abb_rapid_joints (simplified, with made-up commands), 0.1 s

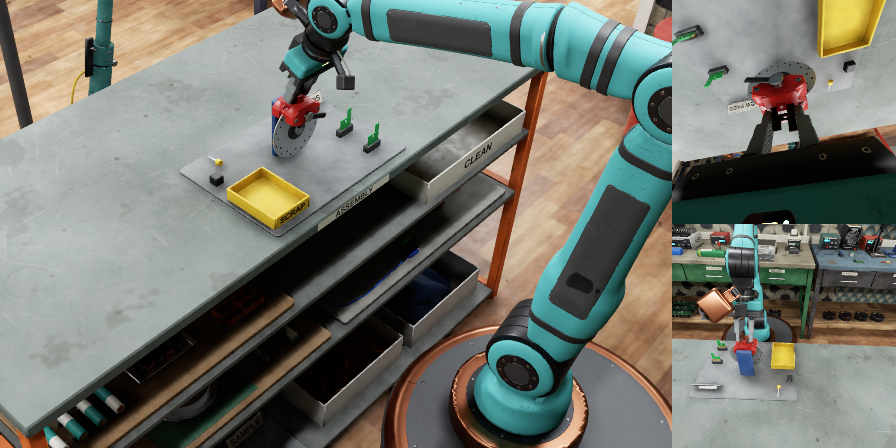R joints -11 -14 116 -4 55 10, 589 91 157, 41 2 -91, -5 100 0, 29. Camera -399 1029 1071, 51 -54 -67, -70 -71 4
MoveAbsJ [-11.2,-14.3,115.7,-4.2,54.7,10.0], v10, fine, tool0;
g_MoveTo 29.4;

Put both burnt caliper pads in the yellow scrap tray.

MoveAbsJ [-11.3,-14.5,113.4,-4.2,57.1,9.9], v100, fine, tool0;
g_MoveTo 19.7;
